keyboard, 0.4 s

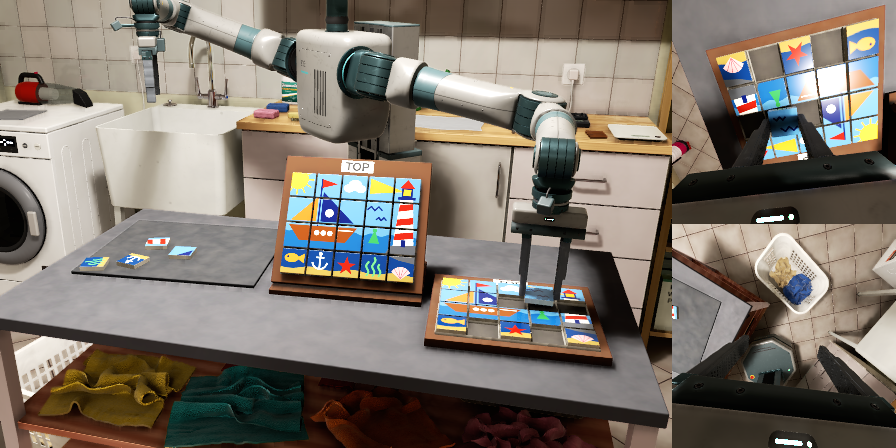R -532 309 1932, 0 100 0, -17 0 99, 128. L 390 549 1130, 0 100 0, -96 0 27, 51. Base. Camera 610, 0 35 94, 100 0 0

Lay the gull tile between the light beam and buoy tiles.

L> d4 f2 q1 x6
